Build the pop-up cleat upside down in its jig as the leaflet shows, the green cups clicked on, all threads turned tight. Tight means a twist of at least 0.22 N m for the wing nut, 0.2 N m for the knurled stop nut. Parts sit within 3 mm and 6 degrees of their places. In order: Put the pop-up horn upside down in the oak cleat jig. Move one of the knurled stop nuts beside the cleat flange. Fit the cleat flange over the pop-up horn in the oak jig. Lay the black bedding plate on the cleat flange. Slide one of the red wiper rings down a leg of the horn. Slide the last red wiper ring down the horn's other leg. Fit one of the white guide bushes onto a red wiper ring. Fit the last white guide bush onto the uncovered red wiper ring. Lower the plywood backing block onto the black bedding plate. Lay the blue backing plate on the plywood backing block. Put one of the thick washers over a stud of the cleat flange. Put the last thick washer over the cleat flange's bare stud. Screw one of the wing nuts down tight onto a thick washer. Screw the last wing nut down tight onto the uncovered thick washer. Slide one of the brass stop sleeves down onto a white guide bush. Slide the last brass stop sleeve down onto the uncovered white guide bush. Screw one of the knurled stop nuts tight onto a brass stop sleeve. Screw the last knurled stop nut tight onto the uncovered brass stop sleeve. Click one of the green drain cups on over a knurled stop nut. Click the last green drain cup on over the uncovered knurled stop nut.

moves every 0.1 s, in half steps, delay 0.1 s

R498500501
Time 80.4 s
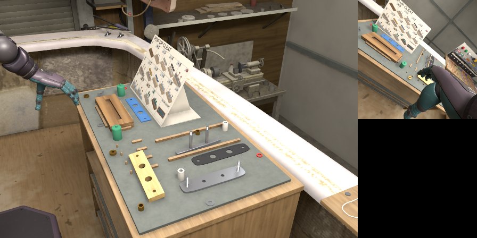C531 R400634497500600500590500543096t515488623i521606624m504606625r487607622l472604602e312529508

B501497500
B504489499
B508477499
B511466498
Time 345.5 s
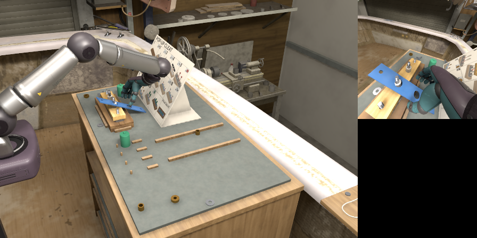C531 R445675579457588480452497587064t515507624i521587625m504586625r488587622l472589609e422593517

R483532490
R488518491
hold
hold
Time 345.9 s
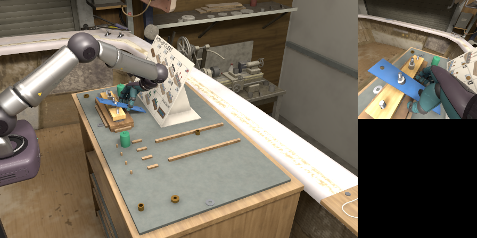C531 R442680578457588480452497587064t515507624i521587625m504586625r488587622l472589609e423593516

hold
R499498498
hold
Rt500507500i500494500m500494500r500494500l500493500
Rt500513500i500488500m500488500r500488500l500487500
Rt500512500i500488500m500488500r500488500l500489500
Rt500503500i500499500m500499500r500494500l500496500
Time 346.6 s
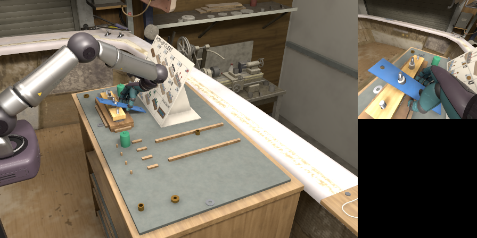C531 R442680578457588480452497587052t515513624i521580625m504580625r488581622l472581609e422593516

Rt500508499i500498500m500500499r500499500l500499500
Rt501518497i500494499m500498499r500498500
Rt501521496i500490499m500496499r500497499
Rt501518496i500490498m500495499r500496499
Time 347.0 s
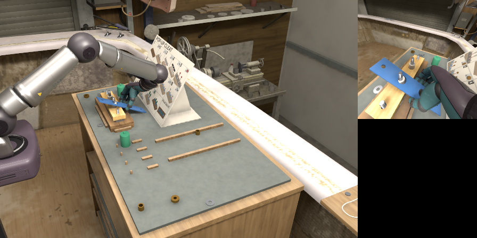C531 R442680578457588480452497587044t516518624i521577625m504577625r487577622l472576609e422593516

Rt501520496i500487498m500492499l500497500
hold
hold
Rt500521495
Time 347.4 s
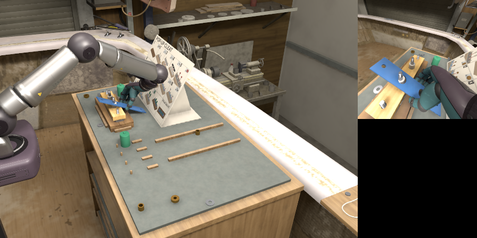C531 R442680578457588480452497587043t516518624i521576625m504576625r487576621l472574609e423593516

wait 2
R498492497502500496500
R498484497504500492500
R498478497506500488500
R498474497508500487500
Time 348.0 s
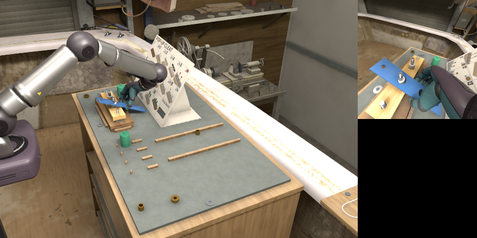C531 R442680578459589481451497587043t516518624i521576625m504576625r487576621l472573609e422592516

R498472497510500483500
R498468497513500478500
R496462495514500472500
R494456495516500471500
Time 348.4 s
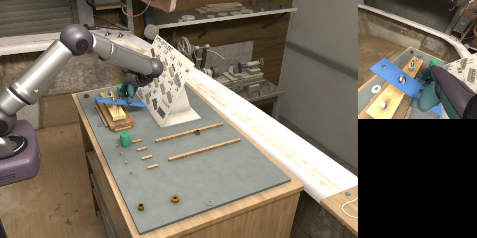C531 R442676578468594485451497587043t516518624i521576625m504576625r487576621l472573609e419586514

R494452495515500469500
R494448495516500471500
R494446495516500471500
R494446495516500471500
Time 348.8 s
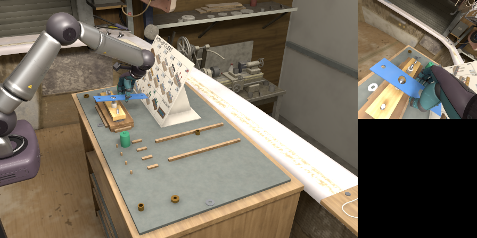C531 R442670578482598492451498587043t516518624i521576625m504576625r487576621l472573609e412576509

R495454496514500475500
R496462495510500480500
R498476497506500488500
hold
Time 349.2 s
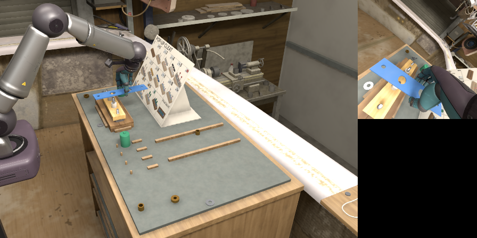C531 R442662578497600500451499587043t516518624i521576625m504576625r487576621l472573609e405568504

hold
hold
hold
R498484497502508499500e483490500
R495474496502518499500
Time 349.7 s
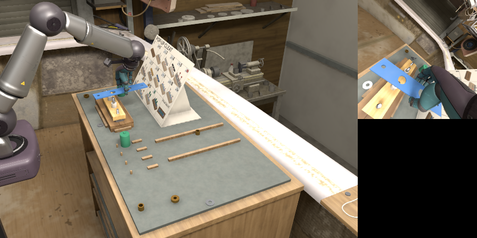C531 R442661578499600501451499587043t516518624i521576625m504576625r487576621l472573609e403567503

R492472499500536500500
R489478498500552500500
R489488498500562500500
R488494497500568500500
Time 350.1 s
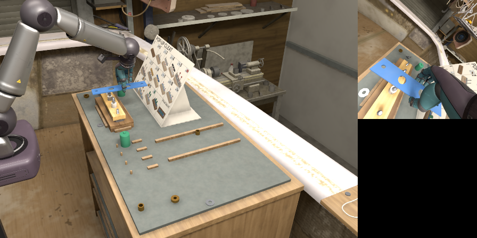C531 R441658578499600501468499595043t516518624i521576625m504576625r487576621l472573609e398563502

R488498497500568500500
R486498498500570500500
R487498500500570500500
R487498500500570500500
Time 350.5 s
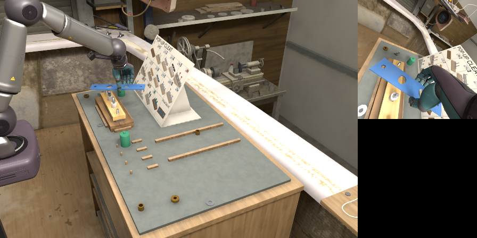C531 R440658578499600501501499600043t516518624i521576625m504576625r487576621l472573609e389559499

R489498498500568500500
R489498498500568500500
R487498500500570500500
R486498498500570500500
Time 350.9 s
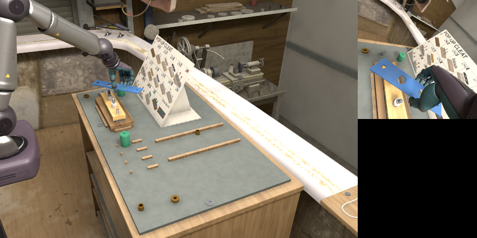C531 R438658579499600500542500591043t516518624i521576625m504576625r487576621l472573609e380556500

R486498501503570500500
R487498500503570500500
R487500500502570499500e384526576
R487500500500566500500e381538581
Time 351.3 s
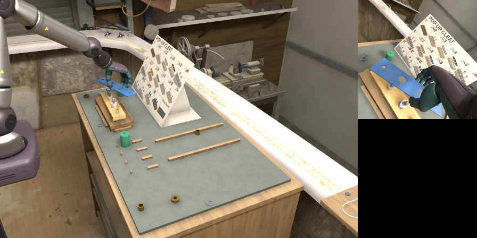C531 R436658579499600501572500569043t516518624i521576625m504576625r487576621l472573609e367556507

R490508500502554499500e399542575
R493516500502540499500e430540560
R496518498502524499500e460528540
Re481516521
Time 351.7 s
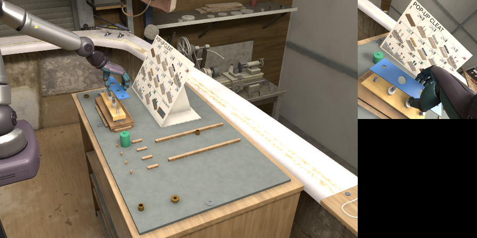C531 R434660579500600502589499546043t516518624i521576625m504576625r487576621l472573609e351561518

hold
Rt499521495m501493498r501497500
hold
hold
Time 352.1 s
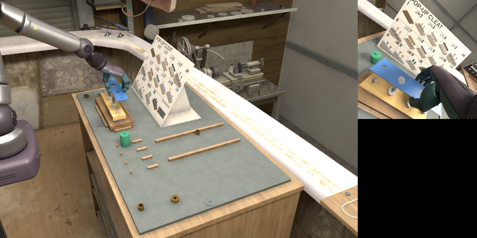C531 R434661579500600502590499543043t515518624i521576625m504576625r488576622l472573609e349563521

hold
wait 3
R486504491500502500500
R472510486500504500500
R468522484
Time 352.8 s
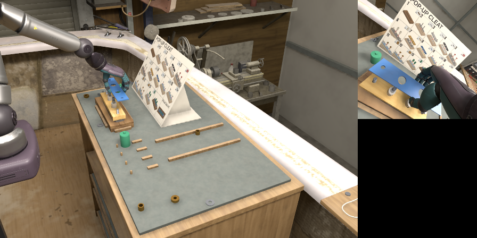C531 R434662579500600502590499543043t515518624i521576625m504576625r488576622l472573609e348563521

R472530486
R483540490502502499500
R491544494
R496542495t501521495
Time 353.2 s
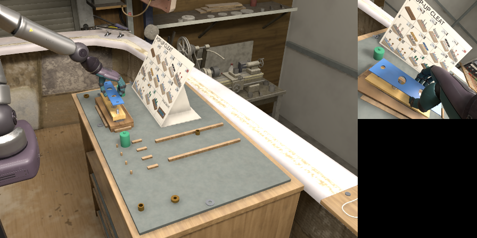C531 R429666577500600502591499541043t515518624i521576625m504576625r488576622l472573609e345564521

R499534496
R499526496
R500518497
R499512498
